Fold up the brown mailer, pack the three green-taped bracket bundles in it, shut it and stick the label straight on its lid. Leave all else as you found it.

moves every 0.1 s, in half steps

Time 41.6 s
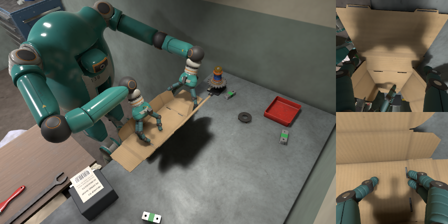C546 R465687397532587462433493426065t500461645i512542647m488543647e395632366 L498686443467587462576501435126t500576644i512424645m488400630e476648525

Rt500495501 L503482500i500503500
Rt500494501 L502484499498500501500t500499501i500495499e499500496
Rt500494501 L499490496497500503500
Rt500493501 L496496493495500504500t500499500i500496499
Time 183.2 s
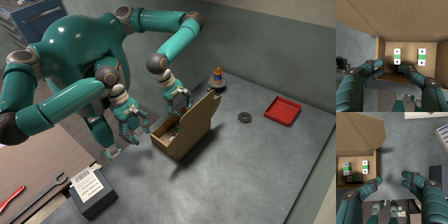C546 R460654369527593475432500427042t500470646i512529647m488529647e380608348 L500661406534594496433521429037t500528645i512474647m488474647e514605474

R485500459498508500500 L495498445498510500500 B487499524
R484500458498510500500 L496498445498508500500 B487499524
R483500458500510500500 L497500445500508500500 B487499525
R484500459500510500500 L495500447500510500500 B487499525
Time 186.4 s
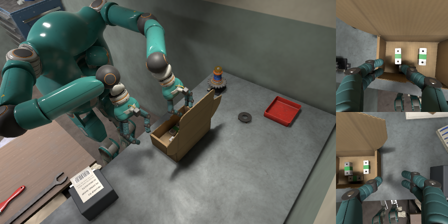C546 R461654370527593475433500426042t500470646i512529647m488529647e377607354 L500661407534594496433521429037t500528645i512474647m488474647e468606483

E437500
E404500
E378500
E361500
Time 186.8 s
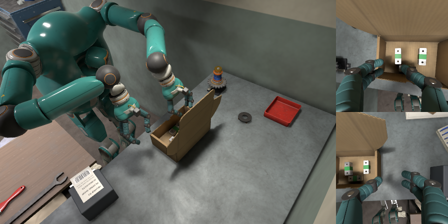C546 R461654370527593475433500426042t500470646i512529647m488529647e377607354 L500661407534594496433521429037t500528645i512474647m488474647e468606483

E357501
E366501
E387500
E418500
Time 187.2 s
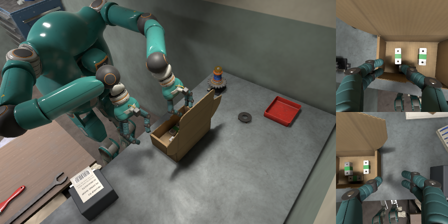C546 R461654370527593475433500426042t500470646i512529647m488529647e377607354 L500661407534594496433521429037t500528645i512474647m488474647e468606483

E453500
hold
hold
hold
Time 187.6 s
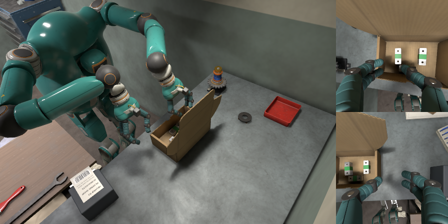C546 R461654370527593475433500426042t500470646i512529647m488529647e377607354 L500661407534594496433521429037t500528645i512474647m488474647e468606483

hold
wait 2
R506490495494484500500t500502500i500498500m500499500 L509482505497516497500
R514480491487468497500t500505499i500496499m500496499 L519464510495534494500
R519470489482452494500t500502500i500498500m500498500 L531446515491550489500
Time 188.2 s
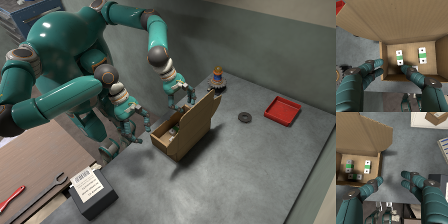C546 R462651369531591474442497419038t500472645i512527647m488528647e377606354 L502657408535593490425521437037t500528645i512474647m488474647e471604487

R523464484478442495500 L535436517490560488500
R524460482476438497500t500499500 L540430519491564486500
R526460481475436495500t500499500 L540432519491566486500
R526462481476434494500 L544442521488568486500
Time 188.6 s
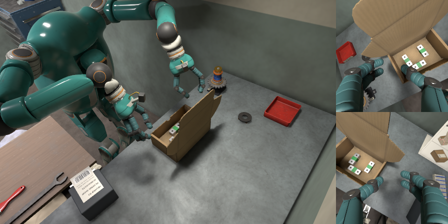C546 R469642365548585477489480403038t500472645i512527647m488527647e372602353 L511641411532587463406527482037t500528645i512474647m488474647e480599504

R526464481476436494500 L552456524488568486500
R524478482475436495500 L562482527488566486500
R523492481478440495500 L568504529490564488500
R518504485483454496500 L559514524493552488500
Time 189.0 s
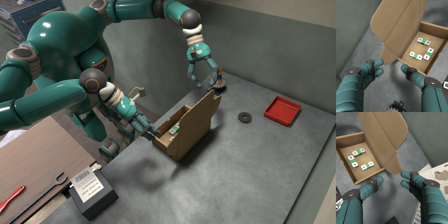C546 R474638361558580488531464412038t500472645i512527647m488527647e368602352 L524638417518581444410536524037t500528645i512474647m488474647e484602516

R512510490487468497500 L541510515494538490500
R505508496493484498500 L521506509498522494500
L507502505
R500500500500500500500
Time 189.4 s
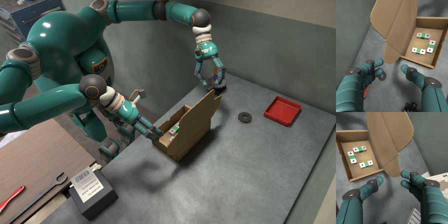C546 R475639360561579491539460417038t500472645i512527647m488527647e368603351 L528639419513579440415540535037t500528645i512474647m488474647e485605517

L500502500
hold
hold
hold
R502502499501498502500 L502500496501500502500
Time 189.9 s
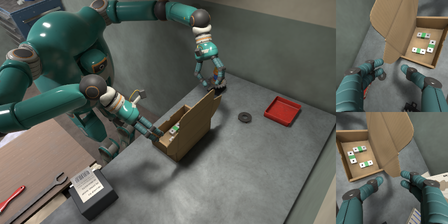C546 R475639360560579491539460417038t500472645i512527647m488527647e368603351 L528639419513579441415540535037t500528645i512474647m488474647e485605517

R506506495504498502500t500501500i500499500m500499500 L505504491501500504500i500501500m500501500
R514514491505500503500 L508508485502500506500t500499500
R519524492t500504500i500496500m500496500 L510514484
R526532494501500502500t500512500i500488500m500488500 L509524477501500502500
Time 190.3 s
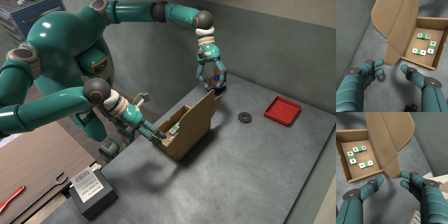C546 R478642359559581493541463416035t500474645i512525647m488525647e370605352 L530641416510581442414537536036t500528645i512474647m488474647e483605511

R527538495t500512500i500488500m500488500 L507534474501500502500t500497500i500504500m500504500
R524534498t500503500i500498500m500499500 L505536472t500489500i500512500m500512500
R519524497t500506498i500494498m500494498 L503532476t500489500i500512500m500512500
R510512499502500499500t500513495i500489496m500489496 L501520486t500490500i500506500m500506500
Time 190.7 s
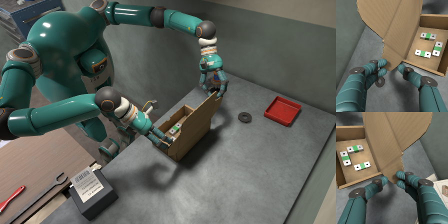C546 R483649358558581493541464416016t500483645i512516646m488517646e375609353 L531648410510581442414536536019t500519645i512483647m488483647e480608503

R503504500t500515494i500488496m500487496 L502510493t500495500i500506500m500506500
Rt500514494i500488496m500488496 Lt500496500i500505500m500506500
Rt500511495i500490496m500490496 Lt500496500i500505500
Rt500495506i500502504m500502504 Lt500496500i500505500m500506500
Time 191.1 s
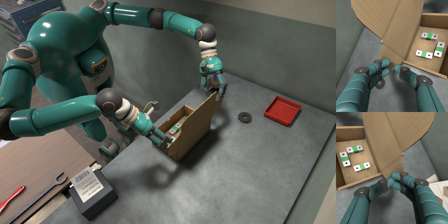C546 R483650358559581494541464416000t500497640i512505643m488505643e375609353 L531649409510581442414536536007t500513645i512489647m488489647e479609501

Rt500494506 Lt500496500i500505500m500506500
Rt500497504i500500503m500501503 Lt500495500i500505500
Rt500501500i500499500m500499500 Lt500495500
Rt500511495i500491496m500491496 Lt500498499i500502499m500503499
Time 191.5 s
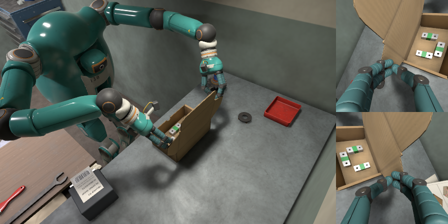C546 R483650358559581494541464416000t500493645i512506647m488507647e375609353 L531649409510581442414536536000t500507645i512495647m488495647e479608501

Rt500518490i500486493m500485493 Lt500492496i500508497m500508497
Rt500518490i500485493m500485493 Lt500485492i500513494m500513494
Rt500511494i500491496m500491496 Lt500484491i500513493m500513493
Rt500504498i500496498m500496498 Lt500492496i500507497m500507496
Rt500498501i500501501m500501501 Lt500499499i500501499m500501499
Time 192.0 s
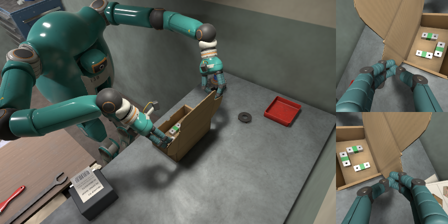C546 R483650358559581494541464416000t500496644i512504646m488504646e375609353 L531649409510581442414536536000t500505644i512498646m488498646e479608501

Rm500501501 Lt500501500i500500501m500499500
Ri500501500m500501500
hold
Ri500499500 Lt500499500i500501499
Ri500499500m500499500 Lm500502500
hold
R494494500 L500494506
R487484500t500501500 L497482513m500501499
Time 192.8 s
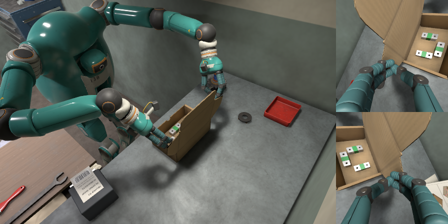C546 R483650358559581494541464416000t500496644i512504646m488504646e375609353 L531649410510581442414536536000t500506644i512497646m488497647e480608502

R482472500t500499500i500501500m500501500 L498472520t500501500i500499500m500499499
R478466502t500490501i500510501m500510501 L498468523t500509501i500490501m500489501
R483470496t500480501i500519500m500516500 L503472516497500500500t500519501i500480501m500481501
R495482491t500479501i500520500m500520500 L509480505496498498500t500520501i500478501m500478501
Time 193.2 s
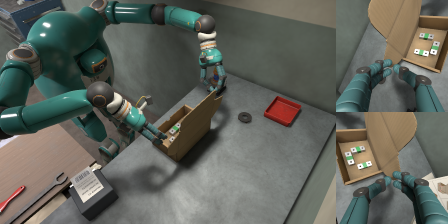C546 R479643358559581494541464416009t500486645i512513647m488512647e371606352 L531643414510580442414537535009t500515645i512489647m488488647e482606507

R506490485 L513490497495498497500i500484500
R510492484 L516492491495498497500
R511494485 L516494491495498497500
R510494487 L515494490495498497500
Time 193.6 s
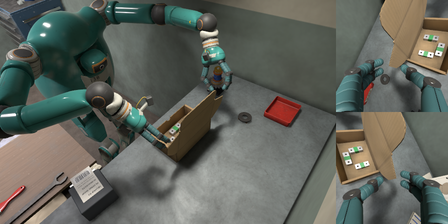C546 R480641354559581494541464416037t500472646i512526647m488526646e373605353 L534641412513578439414540533037t500528646i512473647m488473647e482606506

R508494485 L515496490495498497500
R510494484 L515494490495500497500
R510494487 L513494494495500497500
R506496492 L509496495496498498500
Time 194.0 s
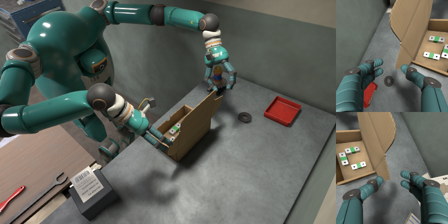C546 R482640351559581494541464416037t500472646i512527647m488527646e375605353 L538639410515575436415543530038t500528646i512473647m488473647e481606504

R503498495 L506500498
L503500497499500498500
R500500500
hold
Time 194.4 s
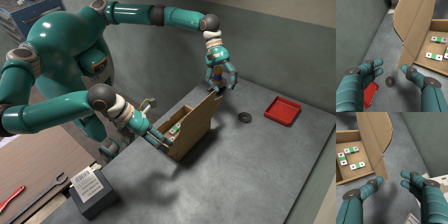C546 R483640350559581494541464416037t500472646i512527647m488527646e375605353 L539639410516574435415544529038t500528646i512473647m488473647e480606503

hold
hold
hold
R503504497 L500502497
R507508496t500501500i500499500 L501508492t500499500i500501500m500501500
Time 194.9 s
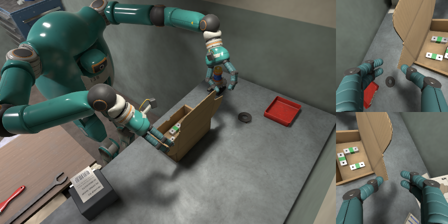C546 R483640350559581494541464416037t500472646i512527647m488527646e375605353 L539640410516574435415544529038t500528646i512473647m488473647e480606503

R510518499m500499500 L498516488
R511526504t500504500i500496500m500496500 L494524487t500495500i500505500m500506500
R512534511t500512500i500488500m500488500 L488534486t500487500i500513500m500513500
R511536517t500512500i500488500 L486538486t500487500i500513500m500513500
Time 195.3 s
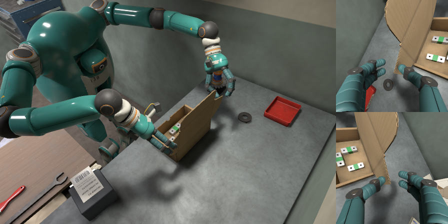C546 R486646352559581494541464416023t500480646i512520647m488520647e377607354 L537646407516574435415544529021t500519646i512481647m488481647e479608501

R510532515t500505500i500496500m500496500 L487532490t500497499i500503499m500504499
R506522510t500506498i500495499m500495499 L491522495t500496498i500503498m500504498
R504510505t500503500i500496500m500497500 L496512498
Rt500504499i500497499m500497499 Lt500494498i500505499m500506498
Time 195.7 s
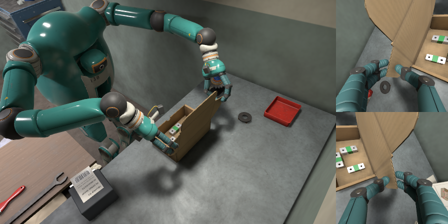C546 R487650354559581494541464416010t500486645i512513646m488514646e379610355 L535650406516574435415544529011t500514644i512485645m488487646e480611502

R500500500t500509496i500493497m500493497 Lt500496499m500504499
Rt500504500i500496500m500496500 L502500499
Rt500497501m500501501 Lt500497500i500502500m500503500
R500500500t500501500i500499500m500499500 Lt500496499i500502500m500503499
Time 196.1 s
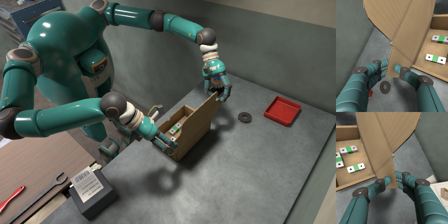C546 R487650354559581494541464416005t500489645i512510646m488512646e379610355 L535650405516574435415544529007t500512644i512489645m488488646e479611502

Rt500510495i500493496m500493496 Lt500495499m500504499
Rt500517491i500488494m500487494 Lt500494498i500504499m500506498
Rt500516492i500488494 Lt500493498
Ri500487494m500488495 Lt500492497i500505498m500507497
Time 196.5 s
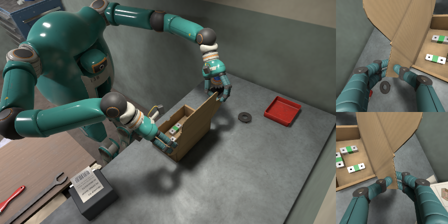C546 R487651354559581494541464416000t500492643i512509645m488510645e379610355 L535650405516574435415544530004t500511644i512490645m488489646e479611502

Li500506498m500508497
Lt500491496m500509497
L500500500t500490496i500507498m500509497
Rt500515493 Lt500489495i500507497m500510496
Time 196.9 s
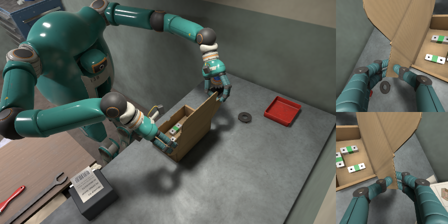C546 R487650354559581494541464416000t500492643i512509645m488510645e379610355 L535650405516574435415544530003t500510644i512491645m488490646e480611502

Lt500488495i500508497m500510496
Lt500487494i500509496m500511495
R497500505501508502500 L495500504502494506500
R489500515508518504500 L486498509507486512500t500486494i500510496m500512495
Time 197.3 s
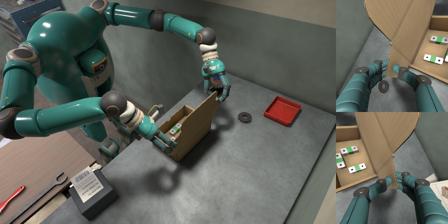C546 R487650354558581493539465415000t500493643i512509645m488510645e379610355 L535650406516575436414542528002t500509644i512491645m488490646e480611502

R482500525514528507500e497486500 L478498514513476518500
R476500533518538509500i500486494m500487495 L470498517515470524500t500486493i500511495m500514494
R478500536521544509500 L466496516515464527500t500485492m500516493
R486500533522544508500 L466498510513460528500
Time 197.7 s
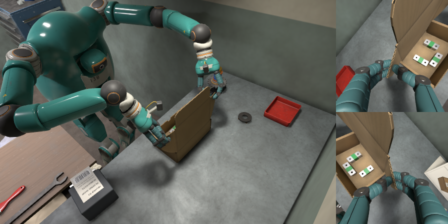C546 R482650361550586489513480403000t500493643i512507644m488510645e379607355 L528650410515585449403523508000t500508644i512494644m488491646e480607503

R494500531524544506500i500489495m500486494 L469498503508458528500t500484491m500517492
R499500530524546506500 L472496498505456525500
R503500529524546503500 L474498493502456524500
R505502525521546500500 L475498492500456521500
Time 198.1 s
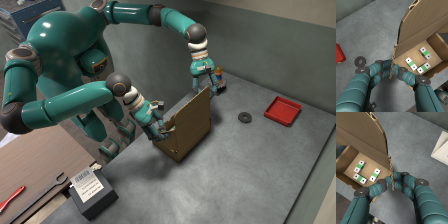C546 R481650366544589487479496402000t500493644i512507644m488508644e383607356 L523650411515589457403505476000t500508644i512494644m488492645e479604501

R505502525522544498500t500516491m500489495 L474498491497456521500
R508504525522544495500 L475500489492454522500
R509504524522546492500 L477500488490454522500m500514494
R509504524521546490500 L478500487488454520500
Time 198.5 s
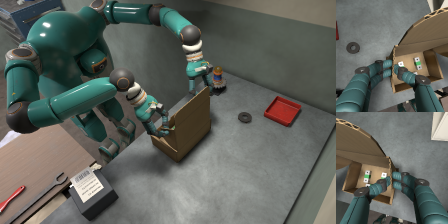C546 R482650370544589486447512416000t500493644i512507644m488508644e386608358 L519650409516589458417489445000t500508644i512494644m488493645e479604501

R506506523519542489500 L478502490487456519500
R503510526515538487500 L478504492487460516500
R493518529507528484500 L474510501484468509500
R483526533498516478500i500490497m500490496 L471518509479480497500
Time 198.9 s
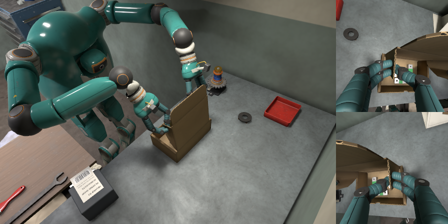C546 R482652374550584480430525433000t500492644i512506643m488508644e386610358 L515651409522586453436476427000t500508644i512494643m488493645e481605506

R474536535488510476500 L469528519475488489500e523534574
R471544534484506474500 L470534523474494485500t500483491i500508498e519542575
R473548530485500476500 L472540523475498482500
R475550523487496482500 L475542521477502482500
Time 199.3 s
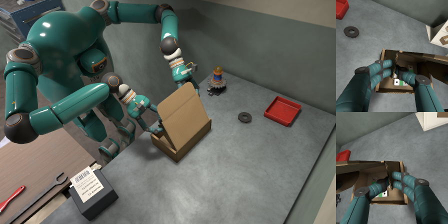C546 R477657380562572470433530432000t500492644i512507644m488508645e380617355 L509657414533574441437471428000t500508644i512494644m488492645e485613522

R479548518490492488500 L481542518484508487500
R482544513494490492500 L487540516489510491500
R488532507496492495500 L492530512495508494500
R495520504i500491497m500488494 L495520507499506498500
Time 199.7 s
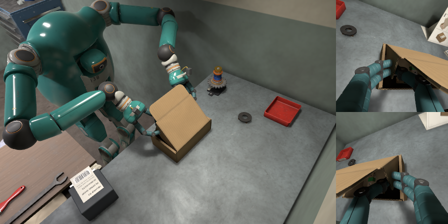C546 R473665383569565468439530427000t500492644i512506644m488509645e375623354 L506665417535565433431471434000t500508644i512494644m488492646e486620530

R498510501 L498510501
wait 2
Li500507498m500516492
hold
Rt500517490i500492498m500487494
Lt500484491m500515492
Rt500522487i500488496m500483492 Lt500492496i500504499m500507497
Rt500523486i500487495m500482491 Lt500501500i500501500m500499500
Rt500524485i500486494m500481490 Lt500502500i500498500m500498500
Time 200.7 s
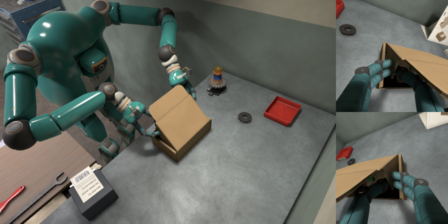C546 R473666383569565469439530427000t500493644i512506644m488509645e375623354 L506665418535565433430470435000t500509644i512493644m488492646e485621531

Lt500502500i500497500m500497500
Lt500503500i500496500m500497500
Lt500508501i500491501m500491500
L500500500499500498500t500508501i500489501m500490500
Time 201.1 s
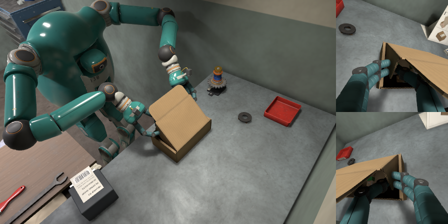C546 R473666383569565469439530427000t500493644i512506644m488509645e375623354 L506666417534566433430470435007t500512644i512489645m488487646e485621531

Lt500507501i500493502m500491501
Lm500494500
Li500499501m500499500
Lt500501500m500502500
Ri500487495 Lt500501500
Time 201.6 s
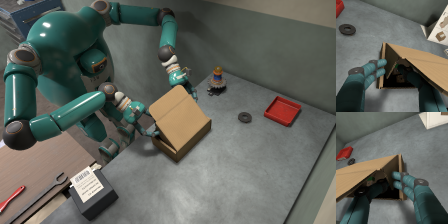C546 R473666383569565469439530427000t500493644i512506644m488509645e375623354 L506666417535565433430470435024t500520645i512480647m488478646e485621531

L498500501m500502500
L494500505
L487500516
L479500531m500501500
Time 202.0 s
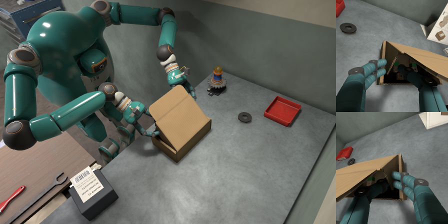C546 R473666383569565469439530427000t500493644i512506644m488509645e375623354 L503665420535565433430470435024t500521645i512480647m488479646e485621533

L492500546
L519502557t500501500i500499500m500499500
L540498560500500506500t500504500i500496500m500496500e499476561
L550494560499500511500e496468558
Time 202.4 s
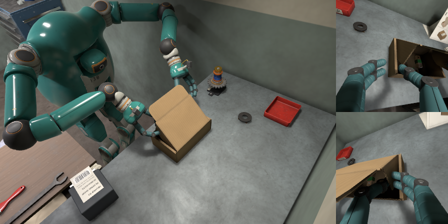C546 R473666383569565469439530427000t500493644i512506644m488509645e375623354 L506665431534566433431469435026t500522645i512479647m488478646e485619544

L543486548495496528500i500497500e498466544
L524476529490492550500e499470527
L512466514489490564500e501482510
L504456505485488573500
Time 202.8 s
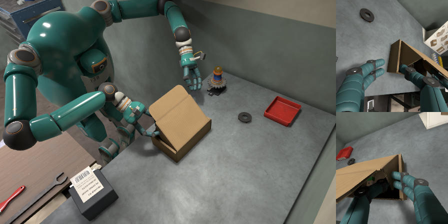C546 R473666383569565469439530427000t500493644i512506644m488509645e375623354 L513659438512570429453441434032t500525645i512476647m488476647e485613551

L498458501483488577500
Rt500524484i500488496m500480490 L496462501485490578500
L497460503485490578500
L497462503483490577500
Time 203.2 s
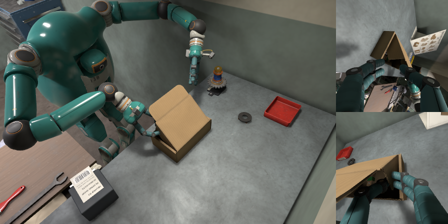C546 R473666383569565469439530427000t500493644i512506645m488509645e375623354 L512650439481558421500420441032t500525645i512476647m488476647e485618549

L497464500485488575500
L495466497487490571500
L484474484489492556500
L472488466492494538500t500499500i500501500m500501500
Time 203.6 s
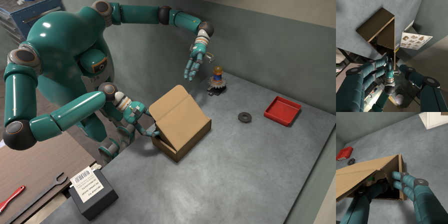C546 R473666383569565469439530427000t500493644i512506645m488509645e375623354 L509643436464537415542425449032t500525645i512476647m488476647e485624545

L462498448495496519500t500498500i500502500m500502500
L457506442t500492497i500507498m500506498
L457508442t500497499i500503499m500502499
L459508445t500492498i500506499m500506499
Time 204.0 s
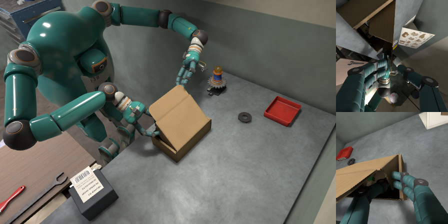C546 R473666383569565469439530427000t500493644i512506645m488509645e375623354 L500644424463534414547426451022t500520644i512481646m488480645e485626540

L467506455t500501501i500500501m500500501
L476504465t500496500i500504500m500503500
L485504479t500505502i500497501m500498501
Lt500502502i500499501m500499501
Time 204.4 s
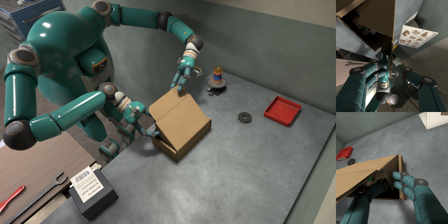C546 R473666383569565469439530427000t500493644i512506645m488509645e375623354 L495645417463534414546426451021t500519645i512482646m488481646e485627535

Lt500498501i500504501m500503501
Li500505500
Lt500494500i500506500m500505500
Lt500495500i500506500m500506500
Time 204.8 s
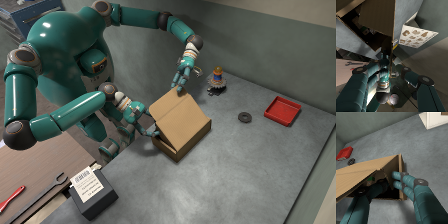C546 R473666383569565469439530427000t500493644i512506645m488509645e375623354 L495645417463534414546426451012t500515646i512487647m488485647e485627535

Lt500495500i500505500m500505500
Lt500495500i500506500m500506500
Lt500495500i500506500m500506500
Rt500523485i500489496m500481490 Lt500495500i500501499m500506500
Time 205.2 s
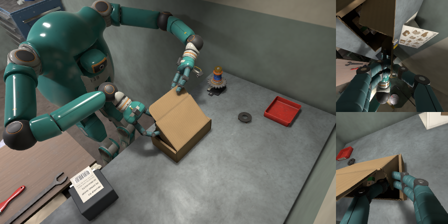C546 R473666383569565469439530427000t500493644i512506645m488509645e375623354 L495645418463534414546426451002t500510646i512491648m488491647e484627535

Rt500512494i500495499m500490496 Lt500499500i500503499m500501500
Rt500499500i500500501m500500501 Lt500489494i500511495m500508496
Rt500498500i500501500m500502500 Lt500480488i500519491m500516491
Rt500498500i500503500m500503500 Lt500474483i500523487m500521488
Rt500497499i500504499m500504499 Lt500475484i500522488
